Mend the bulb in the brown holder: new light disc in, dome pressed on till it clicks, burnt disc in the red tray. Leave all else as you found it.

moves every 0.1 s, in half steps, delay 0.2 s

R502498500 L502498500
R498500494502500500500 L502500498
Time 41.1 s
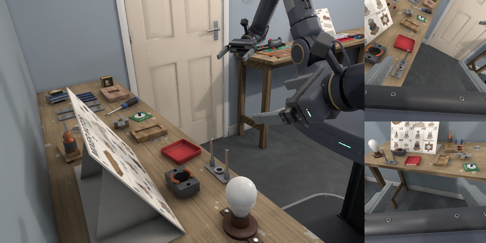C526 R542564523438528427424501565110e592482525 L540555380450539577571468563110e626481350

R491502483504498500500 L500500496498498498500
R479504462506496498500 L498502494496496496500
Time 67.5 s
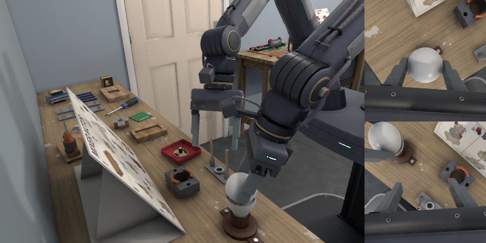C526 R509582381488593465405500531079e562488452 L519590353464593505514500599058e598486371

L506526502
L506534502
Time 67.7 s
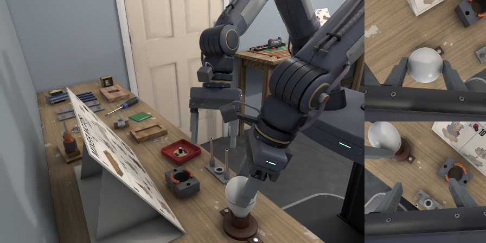C526 R509582383488593465405500532079e562488453 L519592353463593505514501599058e597487370

hold
hold
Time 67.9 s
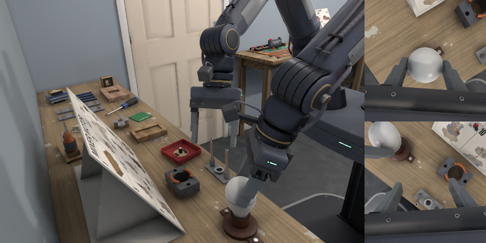C526 R509582383488593465405500532079e562488453 L519592353462593504514501599058e597487370

L506534502500500494500
hold
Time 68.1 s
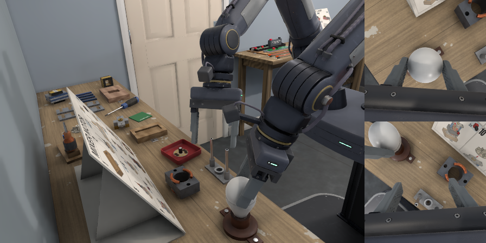C526 R509582383488593465405500532079e562488453 L519592353462592505514501599058e597487369

R500498498
R498500496
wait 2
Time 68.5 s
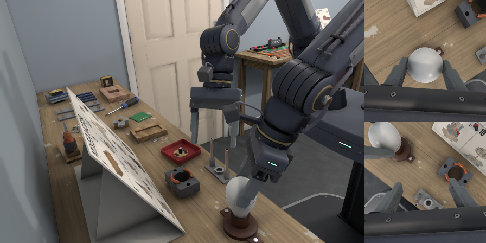C526 R509582383488593465405500532079e561488453 L519592353462592505514501599058e597487370

R500498500
hold
L504530502
L504522502
L504514502500500494516
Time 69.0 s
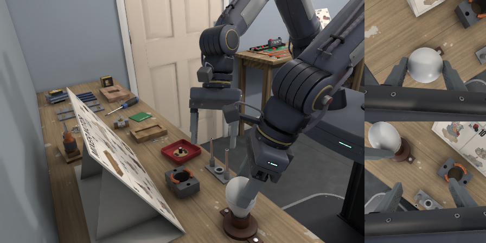C526 R509582383488593465405500532079e561488453 L519592353462592505514501599058e597487370

L502506502
L502502502500500496520
